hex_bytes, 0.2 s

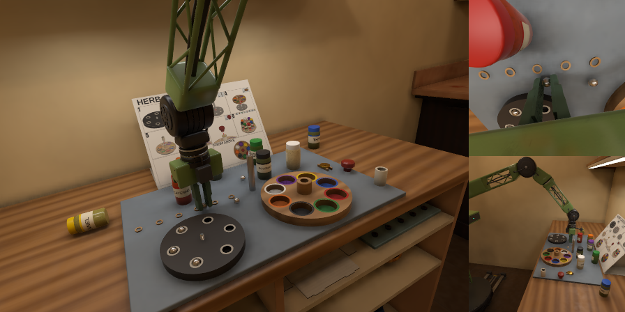R -112 351 518, 0 100 0, 84 0 55, 15. Base. Camera 372, -4 39 92, 99 11 0

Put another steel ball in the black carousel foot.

70A7CA6D2800800800E32800800800
